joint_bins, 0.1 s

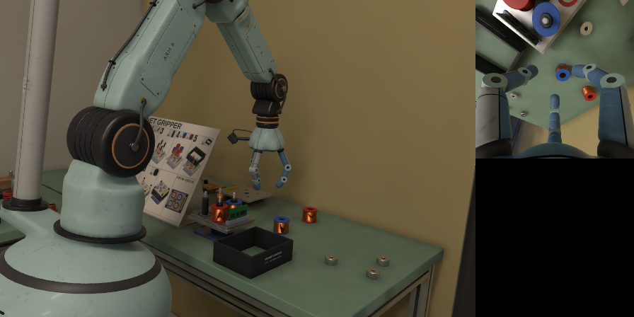R joints -3 20 108 -1 43 -6, 451 24 148, 1 -1 -100, 98 18 1, 58, tips 0 -37 147, 32 19 146, -32 18 147. Torso joints 268. Base. Camera -478 -728 472, 72 66 -22, 68 -73 5

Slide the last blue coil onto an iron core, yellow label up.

130 138 121 128 125 126 105 128 128 128 128 128 128 128 128 128 128 128 128 128
